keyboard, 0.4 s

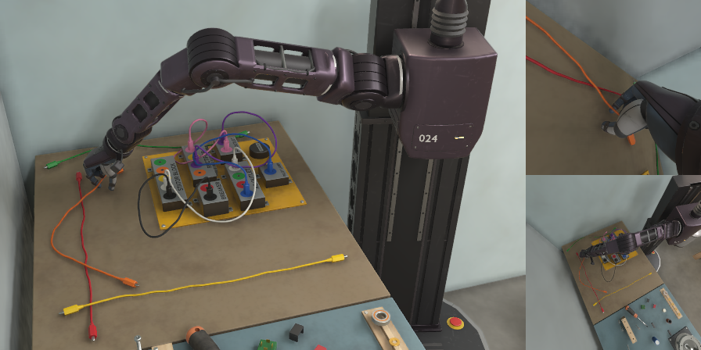R -363 817 1217, 3 99 17, -96 -1 28, 9, tips 12 24 105, 13 55 105, 6 37 62, -8 34 56, -18 33 50. Base. Camera 829, -1 55 84, 100 1 0

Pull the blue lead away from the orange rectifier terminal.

> d1 r50
